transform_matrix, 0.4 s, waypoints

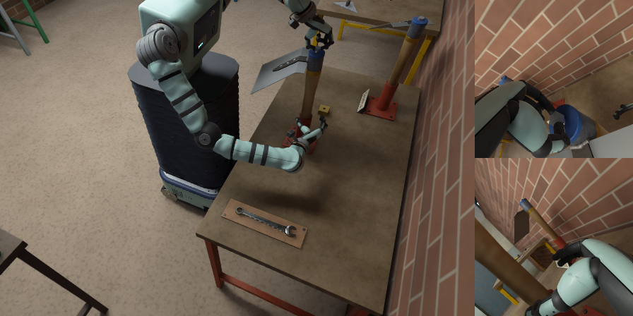R 545 -58 846, -47 88 0, 88 47 0, 75, tips 12 -4 104, 18 83 105, 3 83 105. L 515 2 1084, 1 -1 -100, -91 -43 0, 6, tips 15 -25 90, 15 -51 92, 6 -37 53. Base. Camera 674 -906 1657, -28 56 -78, 91 42 -3
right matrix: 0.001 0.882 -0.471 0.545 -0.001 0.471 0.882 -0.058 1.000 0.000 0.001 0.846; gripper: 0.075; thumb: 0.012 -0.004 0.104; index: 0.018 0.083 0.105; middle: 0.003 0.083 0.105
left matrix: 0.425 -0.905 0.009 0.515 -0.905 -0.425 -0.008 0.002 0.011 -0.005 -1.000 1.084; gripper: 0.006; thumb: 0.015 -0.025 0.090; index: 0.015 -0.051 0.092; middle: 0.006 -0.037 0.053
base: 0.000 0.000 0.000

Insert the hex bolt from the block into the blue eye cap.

right matrix: 0.001 0.882 -0.471 0.542 -0.001 0.471 0.882 -0.052 1.000 0.000 0.001 0.845; gripper: 0.071; thumb: 0.012 -0.001 0.104; index: 0.018 0.080 0.105; middle: 0.003 0.080 0.105
left matrix: 0.320 -0.947 0.010 0.515 -0.947 -0.320 -0.007 0.000 0.010 -0.007 -1.000 1.082; gripper: 0.000; thumb: 0.016 -0.036 0.085; index: 0.017 -0.039 0.085; middle: 0.005 -0.037 0.054
